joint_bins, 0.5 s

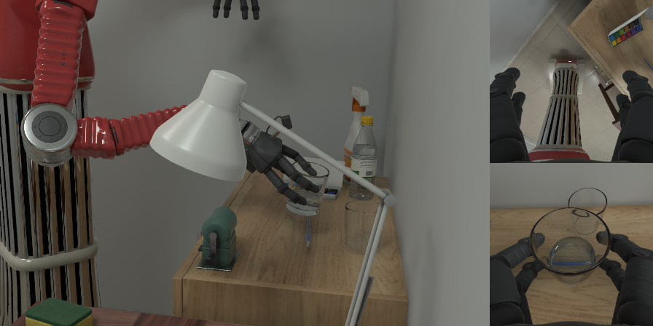R joints -26 24 27 116 9 -52 127, 378 -581 123, 65 -44 -62, -63 -77 -11, 66, tips 18 -42 146, 18 40 147, -18 40 146, -18 -41 146. L joints 104 0 -84 61 -81 102 -28, 544 -54 459, 0 0 -100, 0 -100 0, 126, tips 18 74 147, 18 -74 147, -18 -74 147, -18 74 147. Torso joints 573. Camera -424 -1501 487, 55 79 -25, 82 -57 2

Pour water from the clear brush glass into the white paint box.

148 147 99 131 167 106 118 104 128 128 128 128 128 128 128 128 128 128 128 128 128 128 128 128 128 128 128 255 128 128 128 128 128 128 128 128 128 128 128 128 128
